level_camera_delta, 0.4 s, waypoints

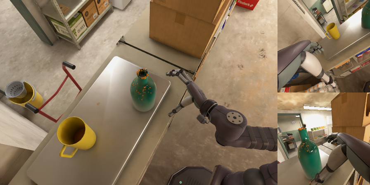R 93 657 292, -76 61 22, 0 -34 94, 114, tips 15 -38 129, 21 123 132, 4 123 132, -13 124 127, -30 124 109. L -20 536 -164, 0 100 0, 86 0 -51, 114, tips 15 24 137, 21 -109 141, 4 -109 140, -13 -110 136, -28 -111 118. Camera 2123, -4 91 42, 100 4 0

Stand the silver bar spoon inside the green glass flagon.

R487528519463522524500t500500500i501500500m500500500r500500500l500500500 L500500500
